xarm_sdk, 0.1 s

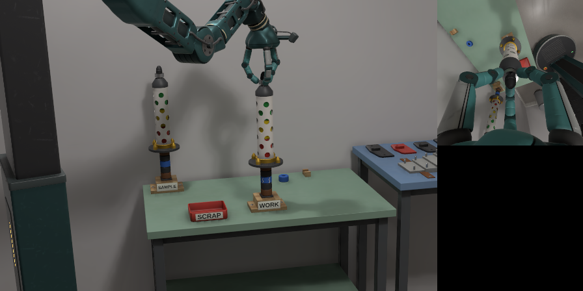R 590 326 396, 0 0 -100, -94 -35 0, 27, tips 0 -22 151, 19 11 151, -18 10 151. Base. Camera -251 -1392 721, 36 90 -26, 92 -38 -4
arm.set_servo_cartesian([589.8, 326.2, 396.3, -179.9, -0.1, -69.8])
arm.set_gripper_position(154)
arm.move_thumb(0.0, -21.9, 151.4)
arm.move_index(19.3, 11.2, 151.5)
arm.move_middle(-18.0, 10.4, 150.7)
base.move(0.0, 0.0, 0.0)

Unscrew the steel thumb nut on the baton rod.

arm.set_servo_cartesian([589.2, 326.6, 396.2, -179.9, -0.1, -84.9])
arm.set_gripper_position(178)
arm.move_thumb(0.0, -24.5, 151.4)
arm.move_index(21.3, 12.2, 151.5)
arm.move_middle(-20.5, 11.9, 150.7)
